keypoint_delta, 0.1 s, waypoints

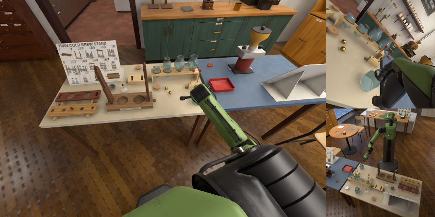R 207 560 512, 25 96 13, 15 -17 97, 40, tips 15 19 124, 24 74 125, 6 74 125, -10 40 66. Base. Head -25 52. Camera 685, 0 79 61, 100 0 0

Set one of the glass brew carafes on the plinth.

R504499508494501492501500504t500495500i500505500m500505500r500499500
